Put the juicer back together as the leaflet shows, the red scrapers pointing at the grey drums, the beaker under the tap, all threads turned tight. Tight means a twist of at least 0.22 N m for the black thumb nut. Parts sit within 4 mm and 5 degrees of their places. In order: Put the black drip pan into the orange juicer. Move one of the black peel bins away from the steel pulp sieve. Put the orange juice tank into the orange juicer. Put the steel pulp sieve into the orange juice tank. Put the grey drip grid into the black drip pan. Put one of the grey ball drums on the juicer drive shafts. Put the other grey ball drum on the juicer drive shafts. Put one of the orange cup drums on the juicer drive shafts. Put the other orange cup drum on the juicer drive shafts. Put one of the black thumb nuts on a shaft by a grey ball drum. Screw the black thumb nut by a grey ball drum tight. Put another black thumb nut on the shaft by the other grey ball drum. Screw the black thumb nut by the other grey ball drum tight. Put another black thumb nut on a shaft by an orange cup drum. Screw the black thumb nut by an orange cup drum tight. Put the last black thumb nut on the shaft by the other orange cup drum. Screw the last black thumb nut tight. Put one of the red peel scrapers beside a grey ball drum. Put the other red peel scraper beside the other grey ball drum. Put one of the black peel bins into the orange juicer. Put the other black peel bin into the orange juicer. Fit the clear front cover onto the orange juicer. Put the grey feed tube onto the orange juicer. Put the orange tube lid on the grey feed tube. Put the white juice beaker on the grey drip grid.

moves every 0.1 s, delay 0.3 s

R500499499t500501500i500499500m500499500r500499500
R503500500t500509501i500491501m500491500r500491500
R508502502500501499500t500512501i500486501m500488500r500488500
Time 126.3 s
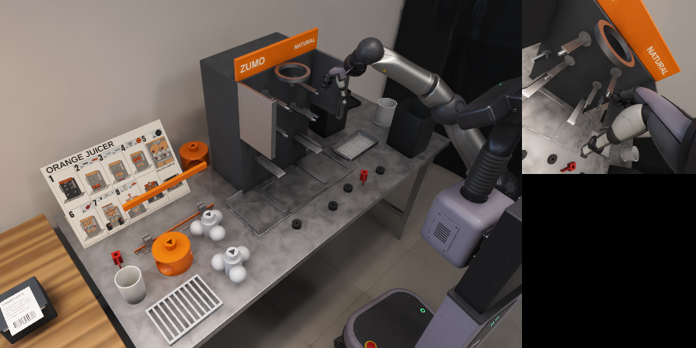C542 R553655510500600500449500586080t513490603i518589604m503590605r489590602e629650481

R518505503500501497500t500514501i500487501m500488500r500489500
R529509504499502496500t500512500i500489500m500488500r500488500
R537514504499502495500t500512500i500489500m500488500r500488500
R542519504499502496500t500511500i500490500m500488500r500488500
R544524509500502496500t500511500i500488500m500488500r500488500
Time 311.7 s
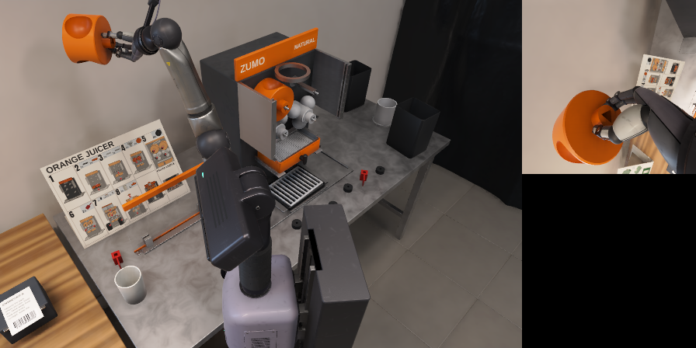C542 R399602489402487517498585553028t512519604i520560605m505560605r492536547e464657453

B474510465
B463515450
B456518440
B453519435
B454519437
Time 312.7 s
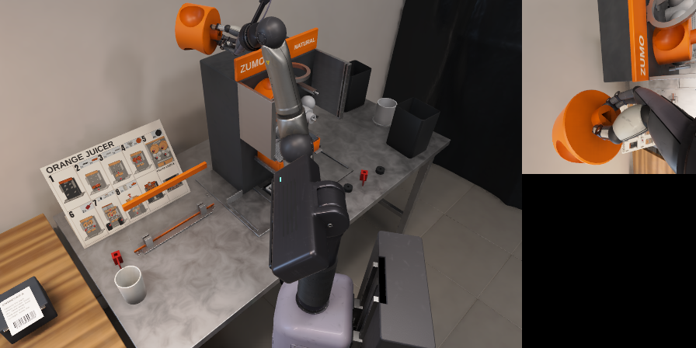C542 R471601500411487544513585552028t512519604i520560605m505560605r492536547e518657448

B475501469
B461503452
B451504440
B448504435
B450504437
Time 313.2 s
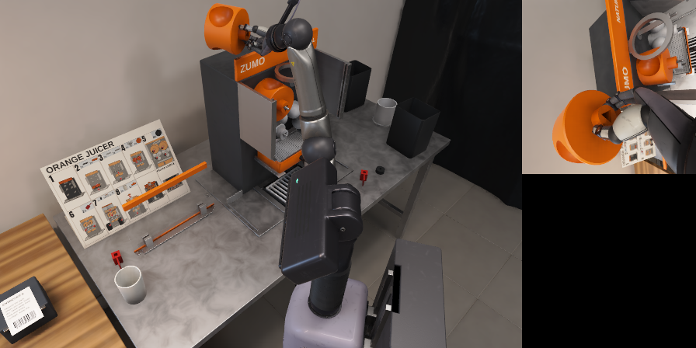C542 R491603503416488553519585550028t512519604i520560605m505560605r492536547e536657445

B457503445
B467502459
B481501476
hold
hold
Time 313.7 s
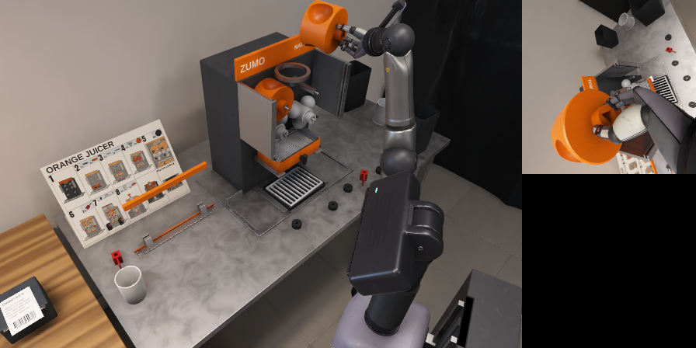C542 R553601497429487570528585545028t513519604i520560605m505560605r492536547e581657433

hold
hold
hold
hold
hold
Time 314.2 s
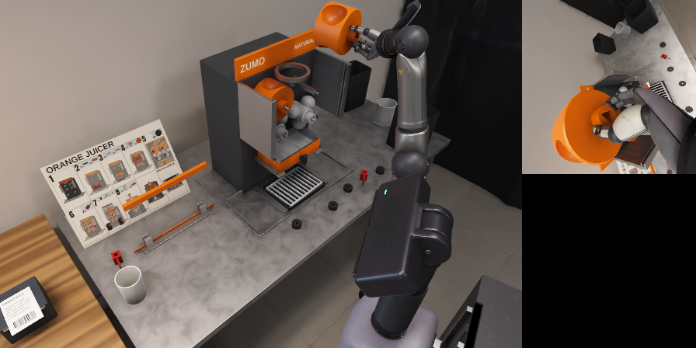C542 R558602497431487571530585544028t513519604i520560605m505560605r492536547e589657429

R499507501499500502500
R500517503497501505500
R500534508494501508500
R500548511491502510500
R501558511488502511500
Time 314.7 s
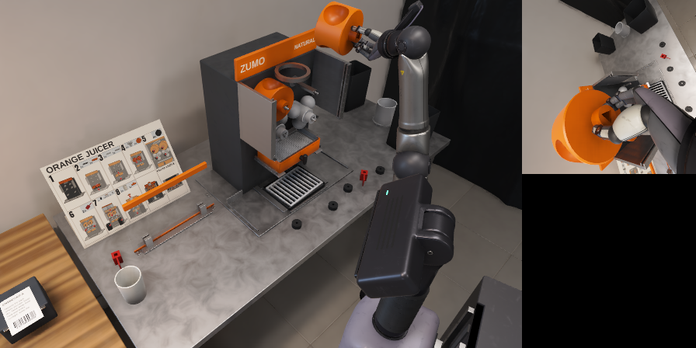C542 R558603497431487572529585543028t513519604i520560605m505560605r492536547e590658429

R502563508487503512500
R504564504486503511500
R505565501485503511500
R506565499485504510500
R505565499485504510500
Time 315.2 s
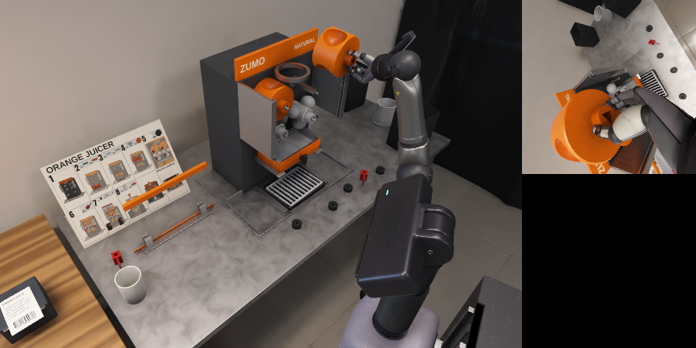C542 R559624501436488576518594530028t513519604i520560605m505560605r492536547e597673436

R503563501486505510500
R501559504487504510500
R499547505490504508500
R498534505493503506500
R498518503
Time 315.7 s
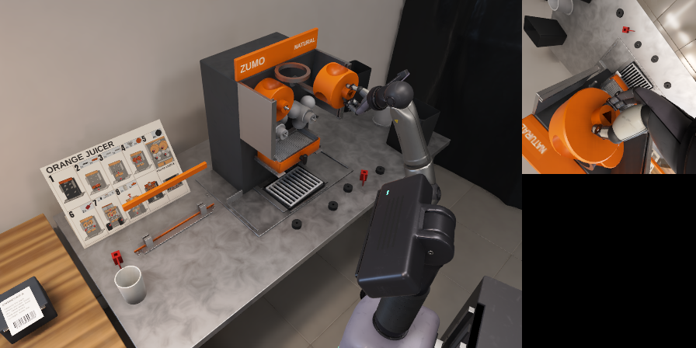C542 R561651502442495581505599509028t514519604i520560605m505560605r492536547e608691437

R499508501
hold
hold
Rt501527490m500488496
hold
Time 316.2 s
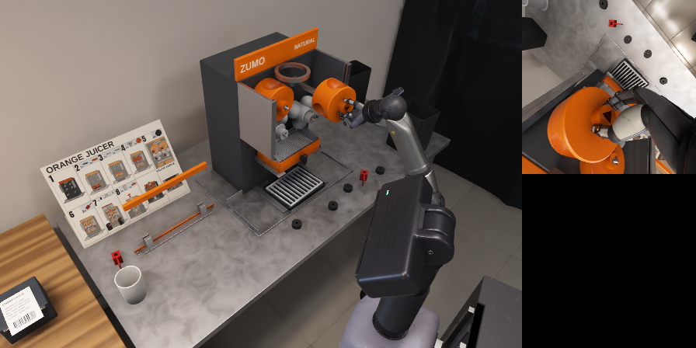C542 R561663504445499584498600500028t515519605i520561605m505560605r492536547e613699435

hold
hold
R499497499t500526491
hold
hold
hold
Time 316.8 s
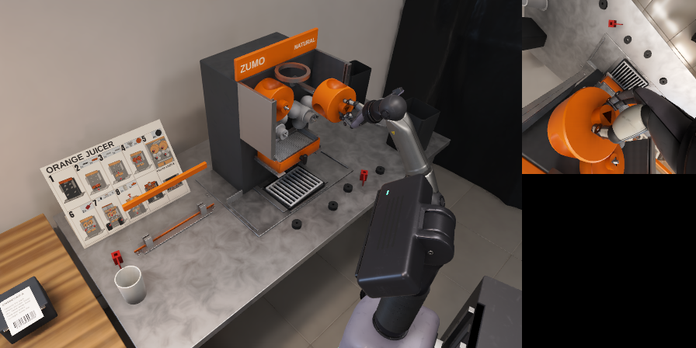C542 R561663504445499583498600500028t514519604i520561605m505560605r492536547e613699435

R500498499501499500500
R500498499502497500500
R500498499503495500500
R500498498503493500500
R501498498504491499500
R501498498504491499500
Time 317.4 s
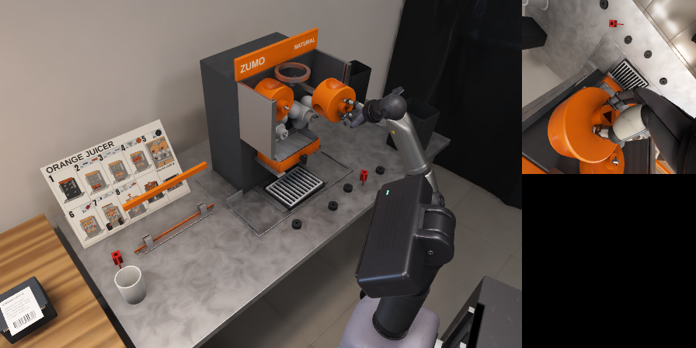C542 R561663505444499583499600501028t513519604i520561605m506560605r492536547e613699435

R501499499503493499500
R500498499502495500500
hold
R499498498
R499498498501499500500
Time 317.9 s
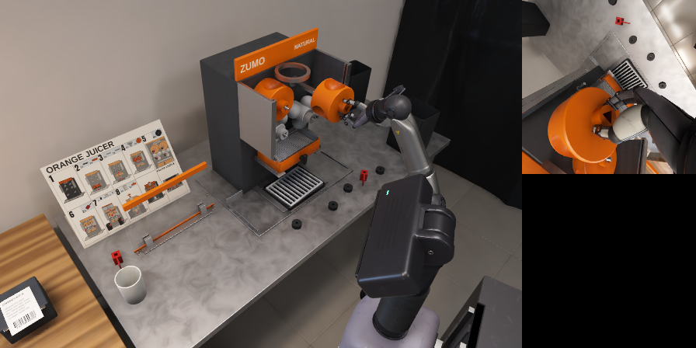C542 R561663504435496576500600505028t513519604i520561605m506560605r492536547e614700435

hold
hold
hold
R499498500
R497498501
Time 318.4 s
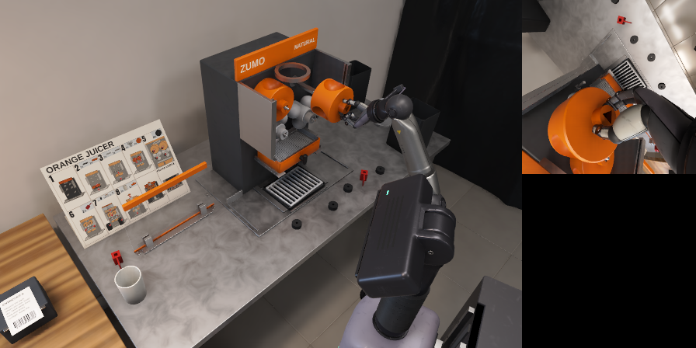C542 R561663504433496574500600505028t513519604i520561605m506560605r492536547e614700435

R496499503501501500500
R495499504
R495499504
R495498504
R495498504
R494498505
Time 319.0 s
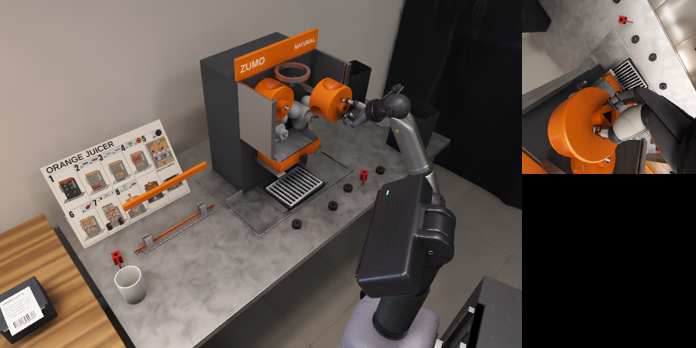C542 R560663506434496575500600505028t513519604i520561605m506561605r492536547e613700435

R494498505
R494498504
R494498504
R495498504
R495498504
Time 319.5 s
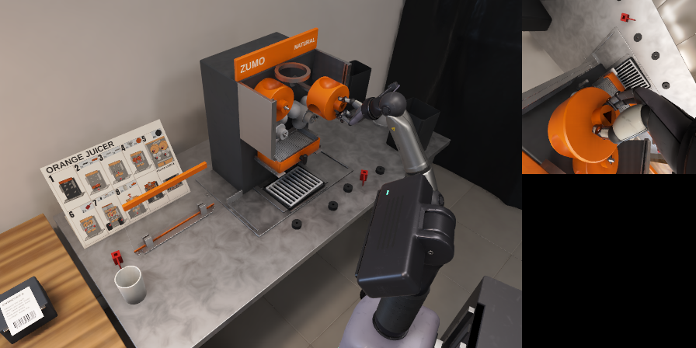C542 R558663508434496575500600505028t513519604i520561605m506560605r492536547e612698436

R495498504
R494498504
R494498504
R494498504
R496498503
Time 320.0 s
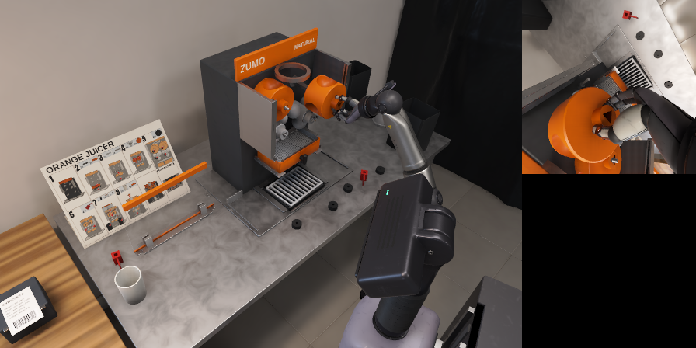C542 R556663510434496575500600505028t513519604i520561605m506560605r492536547e611697436

hold
hold
hold
R496498503
R491498509
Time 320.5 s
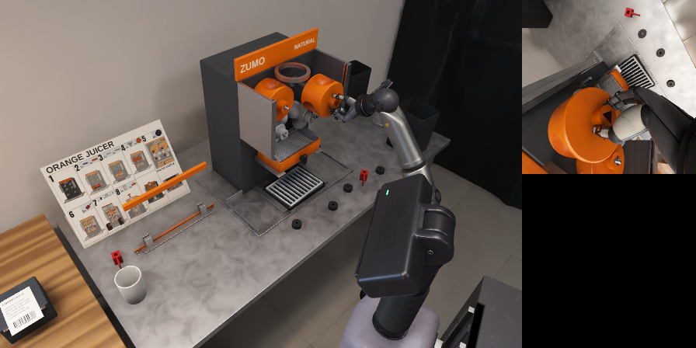C542 R554663512434496575500600505028t513519604i520561605m506561605r492536547e610695437

R482498518t500526491m500486496
R476498525
R471498530
R470498532
R474498528
R480498521
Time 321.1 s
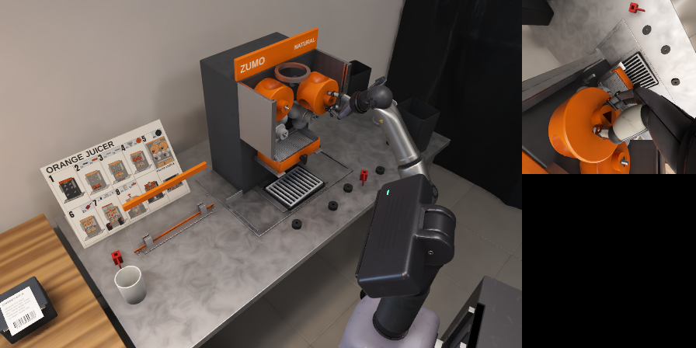C542 R550663517434496575500600505028t512519604i520560605m506561605r492536547e606692438

R487498513
R492497507
hold
R498498501
R499498499t503526491
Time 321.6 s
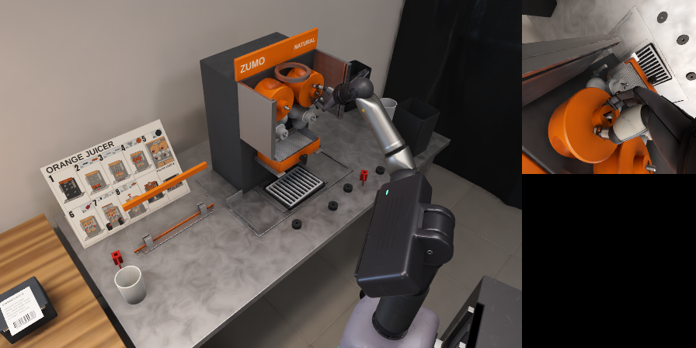C542 R540663528434496575500600505028t511519604i520560605m506561605r492536547e596684441

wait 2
R499498499500500500500t501514497i499492498m500493498
Rt499500500i500499500m500499500
Rt500499500i500502500m500501500
Rt500498500i500503500m500503500
Rt500497500i500503500m500503500
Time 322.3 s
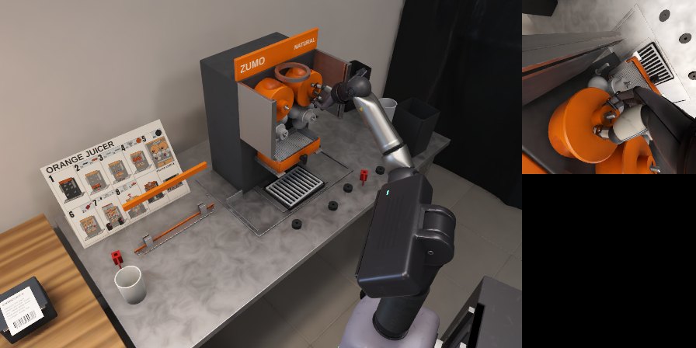C542 R540663529434497575501600505029t512519604i520560605m506561605r492536547e595683441

Rt500491500i500507500m500507500r500499502
Rt501491500i499509500m500509500r500499504
Rt501494500m500509500r500499504
Rt501498500i500501500r500499505
Ri500497500r500499505
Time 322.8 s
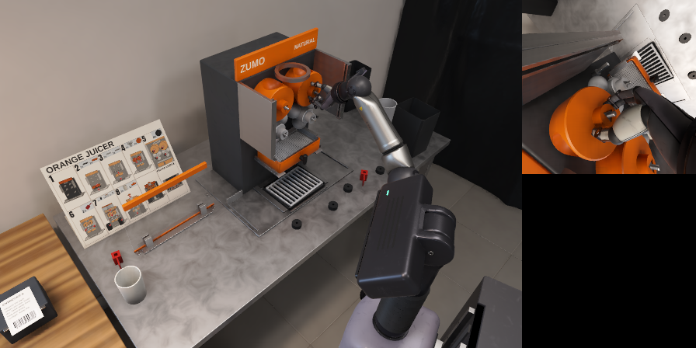C542 R539662529434496575500600505039t511514605i520566605m506566605r492536547e595683441

R500500499m499502500
R502500497
R504500493
R508499489m500497500
R513499483m501496500
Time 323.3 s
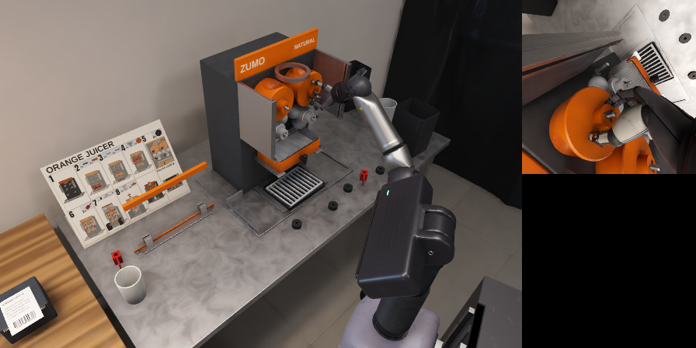C542 R540662529434497575501600505050t512509605i520570605m505574605r492534554e595683441

R518499479m501496500
R518499478
R515499481m500499500
R510499487
hold
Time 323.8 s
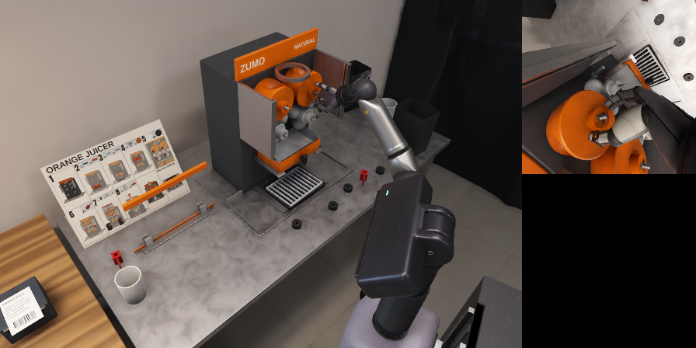C542 R543663525434496575500600505049t513509605i520570605m505571605r492534555e600686440

hold
hold
hold
R502500495501498497500t500497500i500503500m500503500
R504502491503494493500
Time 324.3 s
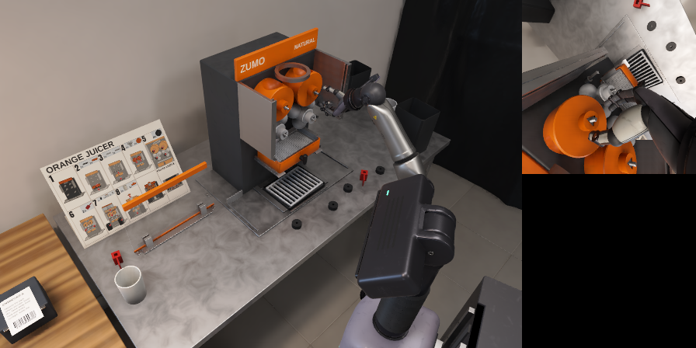C542 R548663520434496575500600505048t513509605i520570605m506570605r492534555e604690439

R506507485505489487500t500498500
R506513481506485481500
R503519478507481477500
R500524477507480476500
R495528477507479475500
R492532478507479475500
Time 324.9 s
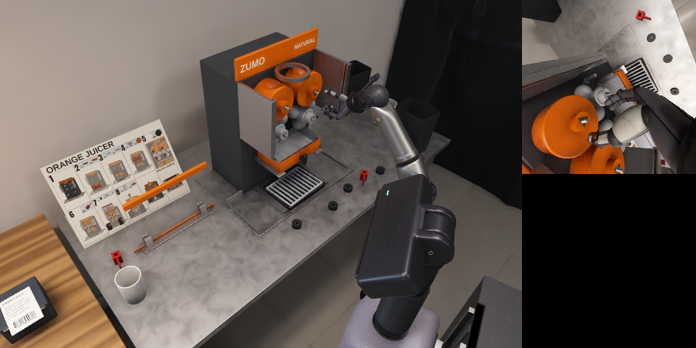C542 R549665516427502568512599510053t512506605i520572605m506573605r492534555e606692438

R488535479507479475500
R486537479507478475500
R484538480507478475500
R483539480507478475500
R482539480507478476500
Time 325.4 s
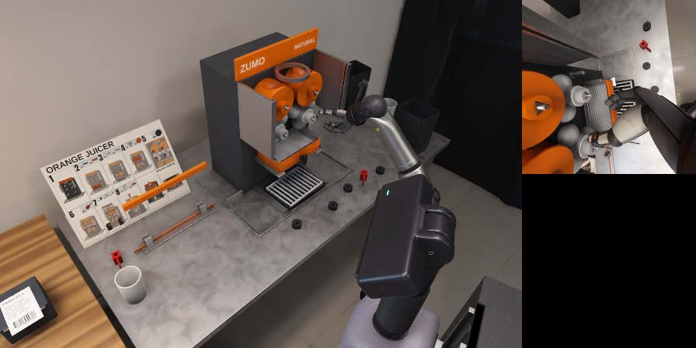C542 R547677507415524546539588527054t512506605i520572605m506573605r492534555e610696437

R482540480507478476500
R483540480507478476500
R483540480506478475500
R484539479506478475500
R484539479506478476500
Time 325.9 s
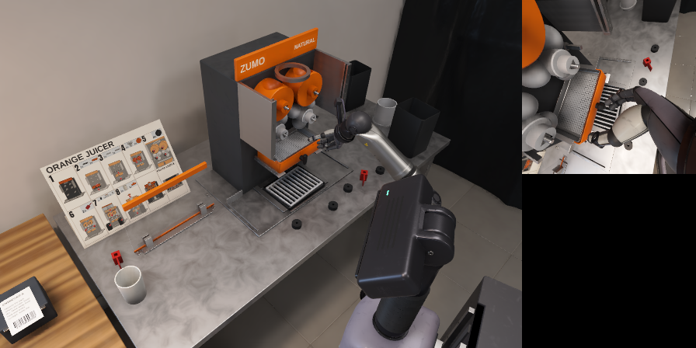C542 R540694498417550524555567550054t512506605i520572605m506573605r492534555e611700436

R485538479506478476500
R486537479507478476500
R487536478507478476500
R488536477506478476500
R488536477506478476500
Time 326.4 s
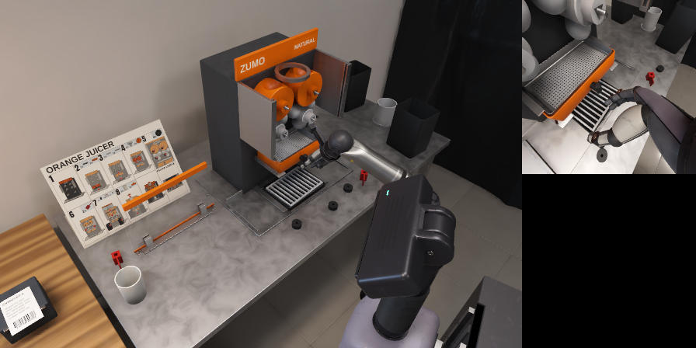C542 R534711490434575506555542572054t512506605i520572605m506573605r492534555e611700437

R489536477506477477500
R489536477506477477500
R490535477506477477500
R490536477506478477500
R490535478506479479500
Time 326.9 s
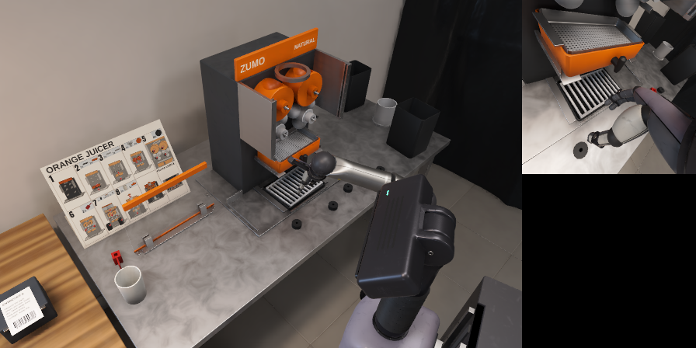C542 R530727481463593498540518590054t512506605i520572605m506573605r492534555e608699438

R491528482505483483500
R494520486504487488500
R497512492502492493500
hold
hold
